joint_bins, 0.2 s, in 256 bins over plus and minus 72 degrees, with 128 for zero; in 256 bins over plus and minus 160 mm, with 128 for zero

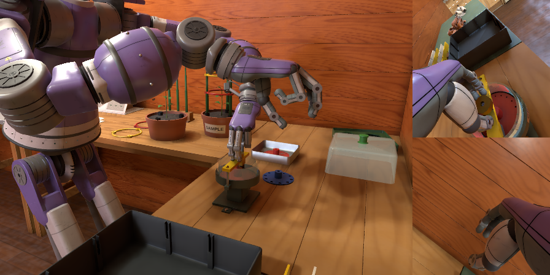R joints 77 29 -55 93 20 -59 46, 665 -72 303, 46 9 -89, 87 17 47, 40, tips 15 20 124, 24 74 125, 6 74 125, -10 40 66. L joints 97 45 -100 90 111 -46 -52, 484 114 140, 0 1 -100, -12 99 1, 37, tips 16 -21 124, 24 -73 125, 6 -73 126, -10 -41 63. Torso joints 489. Base. Camera 779 -630 434, -45 84 -30, 88 47 -1

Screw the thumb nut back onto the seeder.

128 128 128 128 128 128 128 105 128 128 128 128 128 128 128 128 128 128 128 128 135 131 117 140 105 144 172 99 128 128 128 128 128 128 128 128 128 128 128 129 128 128 128 128
